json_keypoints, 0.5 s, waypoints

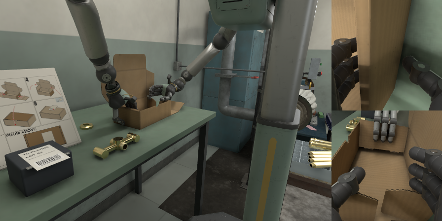R 481 -103 96, 1 99 -14, 97 2 23, 56, tips 0 -38 145, 23 36 146, 0 36 147, -23 38 146. L 474 138 41, 3 -47 -88, -3 88 -47, 45, tips 0 30 144, 23 -33 147, 0 -33 146, -23 -33 146. Base. Camera -156 791 336, 52 -81 -28, -84 -55 2
{"right": {"points": [479.7, -221.6, 113.6, 444.1, -103.6, 87.8, 518.4, -102.1, 105.1], "thumb": [0.0, -37.8, 144.8], "index": [23.0, 36.1, 146.3], "middle": [0.0, 36.2, 146.7], "ring": [-23.0, 37.7, 146.2]}, "left": {"points": [470.8, 194.1, 147.6, 473.2, 166.8, 26.4, 474.9, 109.6, 56.6], "thumb": [0.0, 29.8, 144.4], "index": [23.0, -32.9, 146.6], "middle": [0.0, -32.6, 146.4], "ring": [-23.0, -32.9, 146.2]}, "base": [0.0, 0.0, 0.000]}

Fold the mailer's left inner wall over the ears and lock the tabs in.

{"right": {"points": [477.9, -223.0, 104.7, 441.2, -105.0, 79.2, 517.5, -103.6, 95.8], "thumb": [0.0, -39.1, 144.9], "index": [23.0, 36.4, 146.4], "middle": [0.0, 36.0, 146.7], "ring": [-23.0, 36.2, 146.2]}, "left": {"points": [470.7, 195.8, 146.9, 473.0, 167.9, 26.0, 474.7, 112.2, 55.3], "thumb": [0.0, 28.0, 144.9], "index": [23.0, -29.7, 146.7], "middle": [0.0, -31.8, 146.3], "ring": [-23.0, -31.9, 147.2]}, "base": [-0.1, 0.0, 0.000]}
